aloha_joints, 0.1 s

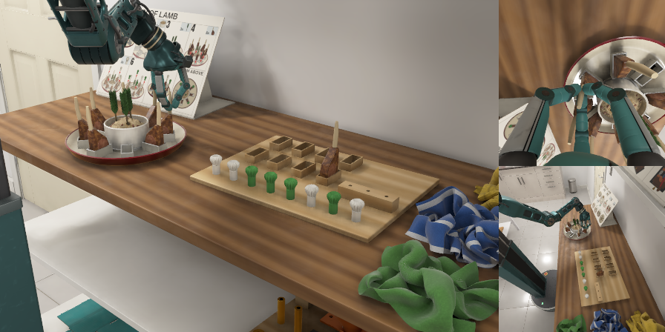R joints -40 35 63 -42 -83 -109, 533 268 962, 7 -4 -100, -85 52 -8, 3, tips 0 -10 151, 9 5 151, -9 5 151. Torso joints 806. Base. Camera -402 -833 1415, 68 61 -40, 66 -75 -1
[-0.694, 0.615, 1.107, -0.733, -1.451, -1.910, 0.02, 0.000, -0.010, 0.151, 0.009, 0.005, 0.151, -0.009, 0.005, 0.151, 0.806, 0.000, 0.000, 0.000]

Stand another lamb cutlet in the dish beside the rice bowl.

[-0.694, 0.615, 1.103, -0.733, -1.449, -1.909, 0.08, 0.000, 0.007, 0.141, -0.016, -0.007, 0.133, 0.015, -0.009, 0.133, 0.806, 0.000, 0.000, 0.000]
